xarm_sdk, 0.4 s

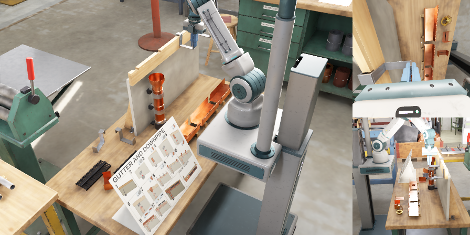R 496 -342 363, 0 7 -100, -100 0 0, 3. Base. Camera -311 1072 1211, 43 -64 -64, -85 -53 -4
arm.set_servo_cartesian([495.5, -341.9, 363.1, -179.9, 3.7, -90.2])
arm.set_gripper_position(25)
base.move(0.0, 0.0, 0.0)

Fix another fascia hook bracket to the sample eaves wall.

arm.set_servo_cartesian([495.7, -342.1, 357.1, -179.5, 4.1, -90.1])
arm.set_gripper_position(0)
